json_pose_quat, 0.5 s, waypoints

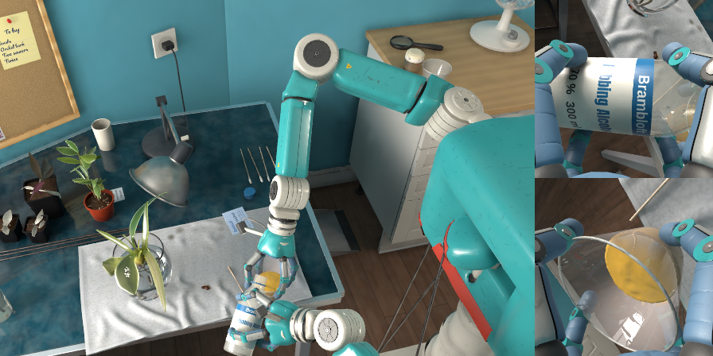R 480 -144 89, 31 44 -84, -92 -8 -38, 82, tips 0 -49 123, 44 0 123, 0 46 124, -44 0 123. L 546 -45 135, 64 -55 -54, 17 -58 80, 79, tips 0 47 123, 45 0 123, 0 -45 123, -40 0 123. Camera 634 452 1052, -17 -68 -72, -97 23 1
{"right": {"position": [0.480, -0.144, 0.089], "rotation": [0.279, -0.734, 0.619, 0.026], "gripper": 0.082, "thumb": [0.000, -0.049, 0.123], "index": [0.044, 0.000, 0.123], "middle": [0.000, 0.046, 0.124], "ring": [-0.044, 0.000, 0.123]}, "left": {"position": [0.546, -0.045, 0.135], "rotation": [0.398, 0.847, 0.226, 0.271], "gripper": 0.079, "thumb": [0.000, 0.047, 0.123], "index": [0.045, 0.000, 0.123], "middle": [0.000, -0.045, 0.123], "ring": [-0.040, 0.000, 0.123]}}

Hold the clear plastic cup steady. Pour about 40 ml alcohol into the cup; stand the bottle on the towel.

{"right": {"position": [0.506, -0.174, 0.093], "rotation": [0.277, -0.733, 0.621, 0.029], "gripper": 0.067, "thumb": [0.000, -0.041, 0.123], "index": [0.028, 0.000, 0.121], "middle": [0.000, 0.030, 0.122], "ring": [-0.030, 0.000, 0.122]}, "left": {"position": [0.536, -0.057, 0.132], "rotation": [0.495, 0.800, 0.303, 0.153], "gripper": 0.065, "thumb": [0.000, 0.040, 0.123], "index": [0.029, 0.000, 0.121], "middle": [0.000, -0.030, 0.121], "ring": [-0.026, 0.000, 0.121]}}
